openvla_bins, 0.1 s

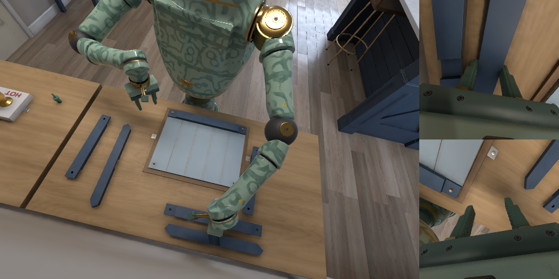R -260 -148 797, -10 46 88, -84 44 -33, 56. L 16 303 724, -10 46 88, 21 -86 47, 39. Base. Camera 794, 10 -45 -89

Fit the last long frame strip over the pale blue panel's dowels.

128 128 128 128 128 128 129 128 128 128 128 128 128 55 128 128 128
